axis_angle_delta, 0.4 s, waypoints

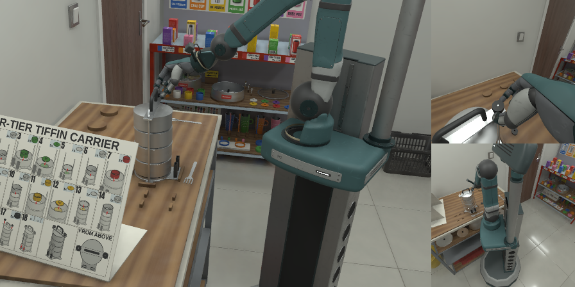R 232 -407 1149, 59 -24 -77, -38 -93 0, 15, tips 12 25 124, 15 67 125, 7 44 71. Base. Camera 1176 459 1620, -74 -51 -45, -59 80 6

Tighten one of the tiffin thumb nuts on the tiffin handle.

position: 0.1 -0.2 0.1; rotation: 0.16 0.74 0.66 25.4; gripper: 1.6; thumb: 0.1 -0.1 0.0; index: 0.0 0.2 0.0; middle: 0.0 0.0 0.2
base: 0.0 0.0 0.0
